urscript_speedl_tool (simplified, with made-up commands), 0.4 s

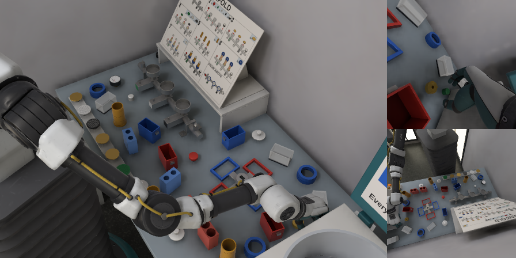R 339 1133 660, 29 95 -16, 73 -11 67, 43, tips 15 18 125, 24 76 125, 6 76 126, -10 41 66, -21 39 60. Base. Camera 1186, 0 74 67, 100 0 0

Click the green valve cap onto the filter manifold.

speedl(in_tool([-0.012, 0.002, 0.017, 0.01, -0.26, -0.15]), a=5)
rq_move(113)
set_thumb([0.000, 0.000, 0.000])
set_index([0.000, 0.000, 0.000])
set_middle([0.000, 0.000, 0.000])
set_ring([0.000, 0.000, 0.000])
set_little([0.000, 0.000, 0.000])
set_base([0.000, 0.000, 0.000])
